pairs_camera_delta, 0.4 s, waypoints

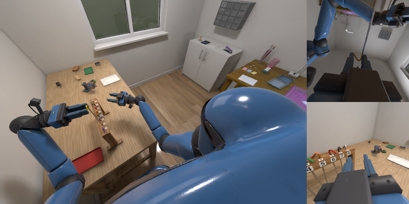R -310 -33 737, -98 -10 19, 18 -88 44, 35. L -313 32 468, 93 -27 23, -36 -71 60, 26. Base. Head -33 50. Camera 1537, 0 -64 -77

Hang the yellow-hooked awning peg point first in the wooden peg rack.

R: position x=+0 y=+0 z=+0 | L: position x=+1 y=+62 z=+73 rotation rx=+0.0 ry=-0.1 rz=+0.0 grip=-26 | base forward=+0 left=+0 turn_left=+0.0
